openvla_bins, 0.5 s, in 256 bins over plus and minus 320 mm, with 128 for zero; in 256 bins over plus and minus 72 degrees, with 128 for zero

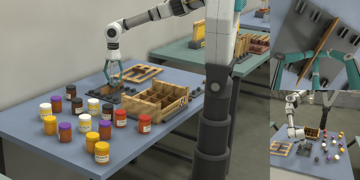R -117 -22 2066, -3 93 37, 82 23 -52, 0, tips 0 -6 199, 5 4 198, -4 4 199. Base. Camera 800, 3 -93 -37

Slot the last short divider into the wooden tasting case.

131 110 117 128 122 126 39 128 129 127 127 127 127 129 126 127 128 128 128
